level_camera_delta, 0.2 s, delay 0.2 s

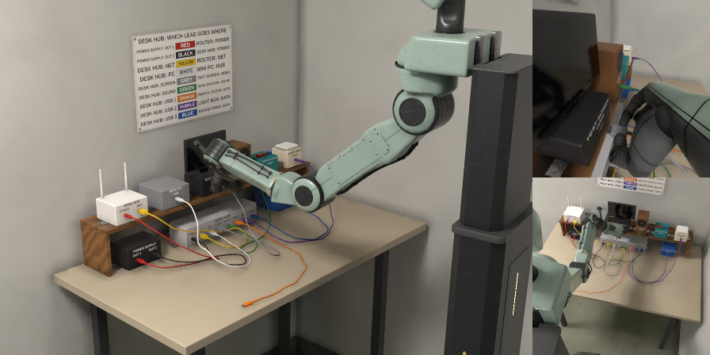R -144 810 2288, -35 85 40, 73 -2 68, 6, tips 23 39 128, 25 72 132, 8 55 74, -14 53 66. Base. Camera 1760, 0 32 95, 100 0 0

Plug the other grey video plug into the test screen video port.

R496499502501500501494t501511495i501488494m500500501r500499501 B500500500
